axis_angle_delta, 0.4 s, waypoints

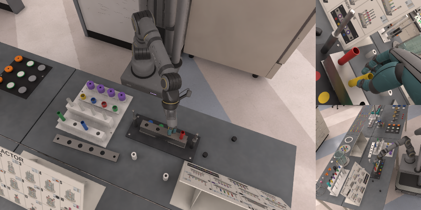R 442 307 127, -3 -4 -100, 92 39 -4, 12, tips 14 29 105, 19 53 104, 2 55 103. Base. Camera 830 388 990, -47 -17 -86, -38 93 2

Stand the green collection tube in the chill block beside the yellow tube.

position: 1.8 -4.0 5.0; rotation: -0.02 -0.01 -1.00 3.0; gripper: 4.1; thumb: -0.1 -1.5 -0.1; index: 0.1 1.3 0.1; middle: 0.1 1.3 0.1
